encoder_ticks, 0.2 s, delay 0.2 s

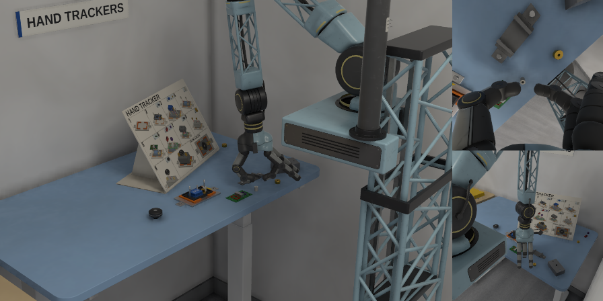R joints -3 49 -3 138 30 -3 114, 429 -14 888, -8 -6 -99, -79 -61 10, 23, tips 0 -24 158, 30 123 159, 0 22 160, -30 125 157. Torso joints 693. Base. Camera -758 1565 1791, 60 -71 -38, -77 -64 0
2012,2610,2016,3616,2391,2018,3341,23,0,-24,158,30,123,159,0,22,160,-30,125,157,693,0,0,2048

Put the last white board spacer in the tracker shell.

2006,2614,2016,3612,2395,2019,3343,20,0,-21,158,30,124,157,0,19,160,-30,124,157,693,0,0,2048
